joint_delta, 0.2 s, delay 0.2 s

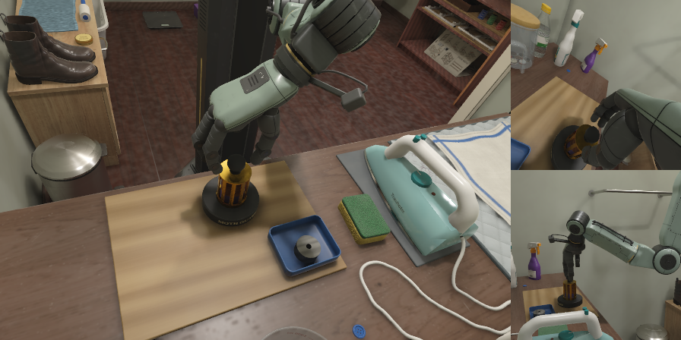R joints 29 8 111 -37 -105 62, 424 -324 137, 0 0 -100, -27 -96 0, 49, tips 20 22 149, 31 91 150, 8 90 149, -13 48 79. Torso joints 776. Camera 727 -541 532, -50 44 -74, 51 85 15

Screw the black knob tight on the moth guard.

R506491512515521462499t499501500i500499500m500499500r500500500
